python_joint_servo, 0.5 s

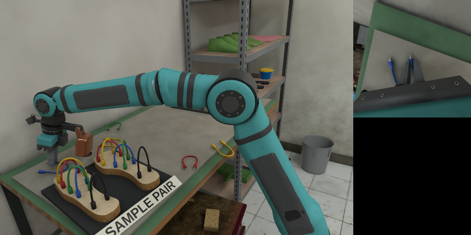R joints -21 21 77 3 67 168, 871 315 22, 22 13 -97, 53 -85 1, 10. Camera 47 670 490, 56 -73 -39, -81 -58 -6
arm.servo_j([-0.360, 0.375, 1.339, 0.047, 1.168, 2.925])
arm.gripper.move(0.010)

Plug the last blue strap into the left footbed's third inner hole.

arm.servo_j([-0.340, 0.367, 1.189, 0.052, 1.358, 2.872])
arm.gripper.move(0.000)
